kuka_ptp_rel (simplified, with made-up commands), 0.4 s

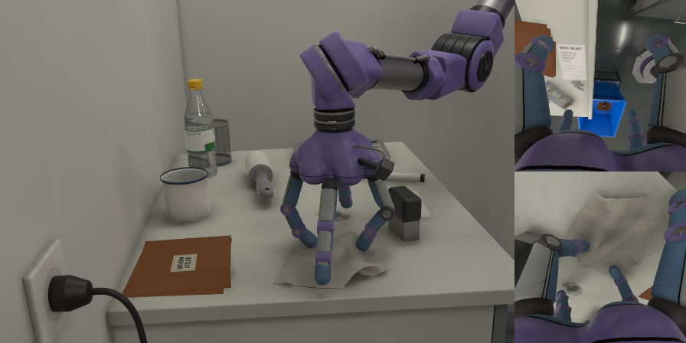R joints 42 8 59 51 -126 106, 707 -341 17, 0 0 -100, 42 -91 0, 59, tips 0 -40 178, 136 0 166, 0 39 178, -136 0 166. L joints 55 0 61 112 158 -158, 737 258 187, 0 0 -100, 0 -100 0, 195, tips 0 110 179, 110 0 179, 0 -110 179, -110 0 179. Camera 1394 99 408, -72 -62 -32, -64 77 -6

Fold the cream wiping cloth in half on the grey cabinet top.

R: PTP_REL {A1 -0.61, A2 1.47, A3 0.72, A4 1.53, A5 -0.33, A6 -0.48}
R: GRIP(78.7)
R: SET_thumb({thumb_x 0.0, thumb_y -8.9, thumb_z 0.7})
R: SET_index({index_x 7.6, index_y 0.0, index_z -6.9})
R: SET_middle({middle_x 0.0, middle_y 9.4, middle_z 1.0})
R: SET_ring({ring_x -6.2, ring_y 0.0, ring_z -5.0})
L: PTP_REL {A1 0.02, A2 0.00, A3 -0.04, A4 0.05, A5 -0.06, A6 0.05}
